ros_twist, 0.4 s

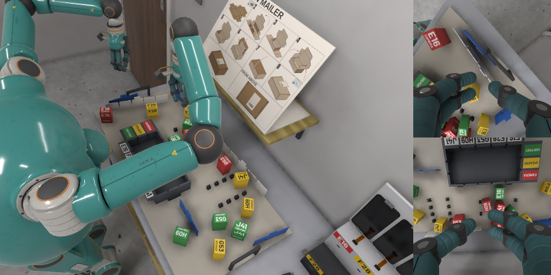R 439 -8 341, 0 0 -100, 0 100 0, 15, tips 0 -17 145, 12 15 147, -12 15 147. L 387 390 215, 2 -10 -99, 74 67 -5, 15, tips 0 17 145, 12 -15 146, -12 -15 146. Base. Camera 92 -623 990, 40 52 -76, 85 -51 10

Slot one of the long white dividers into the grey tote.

right_twist: {linear: {x: 0.000, y: 0.000, z: 0.000}, angular: {x: 0.00, y: 0.00, z: 0.00}}
right_gripper: {position: 0.015}
right_thumb: {thumb_x: 0.000, thumb_y: 0.000, thumb_z: 0.000}
right_index: {index_x: 0.000, index_y: 0.000, index_z: 0.000}
right_middle: {middle_x: 0.000, middle_y: 0.000, middle_z: 0.000}
left_twist: {linear: {x: 0.036, y: -0.045, z: -0.083}, angular: {x: 0.10, y: 0.12, z: 0.78}}
left_gripper: {position: 0.016}
left_thumb: {thumb_x: 0.000, thumb_y: 0.000, thumb_z: 0.000}
left_index: {index_x: 0.000, index_y: 0.000, index_z: 0.000}
left_middle: {middle_x: 0.000, middle_y: 0.000, middle_z: 0.000}
cmd_vel: {linear: {x: 0.000, y: 0.000}, angular: {z: 0.000}}
